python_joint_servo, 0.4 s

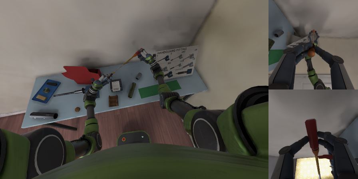R joints 6 28 46 143 -69 46, 786 -137 337, 78 62 -3, -2 -3 -100, 19, tips 0 -18 144, 12 17 146, -12 18 146. L joints 13 0 79 137 -80 63, 581 131 320, 63 -77 4, -5 1 100, 4, tips 0 10 144, 12 -10 146, -12 -12 146. Torso joints 835. Base. Camera 99 -8 961, 46 -6 -88, -12 -99 0
right.servo_j([0.109, 0.493, 0.802, 2.500, -1.203, 0.808])
right.gripper.move(0.019)
right.move_thumb(0.000, -0.018, 0.144)
right.move_index(0.012, 0.017, 0.146)
right.move_middle(-0.012, 0.018, 0.146)
left.servo_j([0.225, 0.005, 1.384, 2.386, -1.388, 1.092])
left.gripper.move(0.004)
left.move_thumb(0.000, 0.010, 0.144)
left.move_index(0.012, -0.010, 0.146)
left.move_middle(-0.012, -0.012, 0.146)
torso.move(0.835)
base.move(0.000, 0.000, 0.000)

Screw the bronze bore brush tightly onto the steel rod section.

right.servo_j([0.107, 0.488, 0.810, 2.505, -1.196, 0.816])
right.gripper.move(0.004)
right.move_thumb(0.000, 0.009, 0.132)
right.move_index(0.012, -0.005, 0.136)
right.move_middle(-0.012, -0.009, 0.132)
left.servo_j([0.286, 0.129, 1.340, 1.913, -1.840, 0.379])
left.gripper.move(0.000)
left.move_thumb(0.000, -0.008, 0.135)
left.move_index(0.012, 0.004, 0.140)
left.move_middle(-0.012, 0.002, 0.139)
